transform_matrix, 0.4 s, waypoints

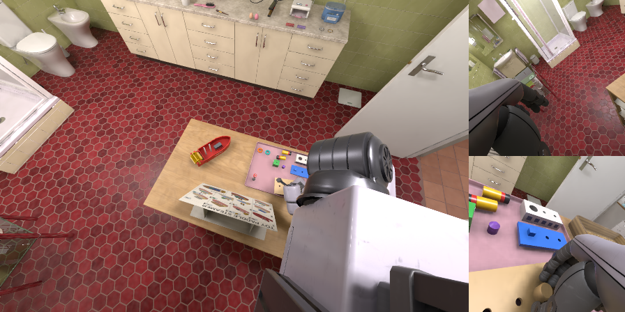R -45 -399 34, 0 0 -100, -54 -84 0, 28, tips 15 25 124, 22 68 126, 5 69 125, -11 40 66, -27 37 59. L 242 294 698, 0 0 -100, -100 0 0, 96, tips 15 12 123, 26 -105 124, 5 -106 125, -16 -106 122, -40 -102 103. Base. Head -69 65. Camera 181 -56 980, 15 -39 -91, -94 -35 0
right matrix: 0.841 -0.541 0.005 -0.045 -0.541 -0.841 -0.001 -0.399 0.005 -0.001 -1.000 0.034; gripper: 0.028; thumb: 0.015 0.025 0.124; index: 0.022 0.068 0.126; middle: 0.005 0.069 0.125; ring: -0.011 0.040 0.066; little: -0.027 0.037 0.059
left matrix: 0.000 -1.000 0.000 0.242 -1.000 0.000 0.001 0.294 -0.001 0.000 -1.000 0.698; gripper: 0.096; thumb: 0.015 0.012 0.123; index: 0.026 -0.105 0.124; middle: 0.005 -0.106 0.125; ring: -0.016 -0.106 0.122; little: -0.040 -0.102 0.103
base: 0.000 0.000 0.000
head: -1.209 1.140

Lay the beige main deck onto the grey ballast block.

right gripper: 0.014; thumb: 0.015 0.031 0.124; index: 0.021 0.057 0.126; middle: 0.005 0.061 0.125; ring: -0.012 0.040 0.066
head: -1.207 1.140
